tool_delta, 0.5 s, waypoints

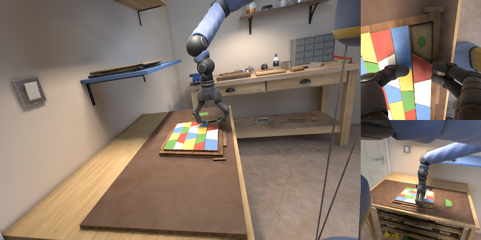R 99 331 852, -1 100 0, 96 1 -29, 49, tips 0 -37 160, 15 34 161, -15 34 161. Base. Camera 388, -5 32 94, 99 16 0

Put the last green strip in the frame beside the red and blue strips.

R607457500499500575501t500500500i500501500m500501500 B500500500
